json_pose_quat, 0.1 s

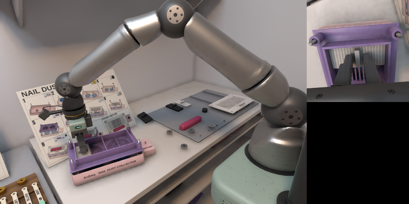R 498 408 93, 0 0 -100, 96 -28 0, 18. Base. Camera -107 587 492, 71 -59 -39, -66 -75 -5
{"arm": {"position": [0.498, 0.408, 0.093], "rotation": [0.001, -0.801, -0.599, -0.001], "gripper": 0.018}, "base": [0.000, 0.000, 0.000]}

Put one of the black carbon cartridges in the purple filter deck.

{"arm": {"position": [0.503, 0.387, 0.121], "rotation": [0.001, -0.798, -0.602, -0.001], "gripper": 0.022}}
